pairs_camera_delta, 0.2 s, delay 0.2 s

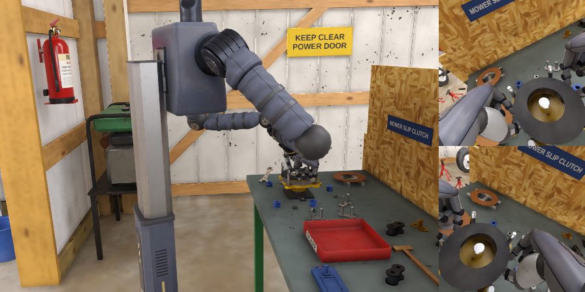R 313 118 1407, -3 88 47, 100 -1 7, 6, tips 14 32 124, 15 62 125, 6 44 74, -10 40 66, -22 39 60. L 304 85 1544, 1 100 -2, -100 1 -5, 6, tips 14 -32 125, 15 -62 125, 6 -44 75, -10 -40 66, -21 -39 60. Base. Camera 553, -3 -97 -24

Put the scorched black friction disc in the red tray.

R: position x=+7 y=-41 z=-17 rotation rx=+0.5 ry=+1.5 rz=+0.3 grip=-1 thumb thumb_x=+3 thumb_y=+1 thumb_z=+1 index index_x=+0 index_y=+0 index_z=+0 middle middle_x=+0 middle_y=+0 middle_z=+0 ring ring_x=+0 ring_y=+0 ring_z=-1 little little_x=+0 little_y=+0 little_z=+0 | L: position x=+10 y=-39 z=-23 rotation rx=-0.5 ry=+1.4 rz=+0.4 grip=-1 thumb thumb_x=+2 thumb_y=-1 thumb_z=+0 index index_x=+0 index_y=+1 index_z=+0 middle middle_x=+0 middle_y=+0 middle_z=-2 ring ring_x=+0 ring_y=+0 ring_z=-2 little little_x=+0 little_y=-1 little_z=-1
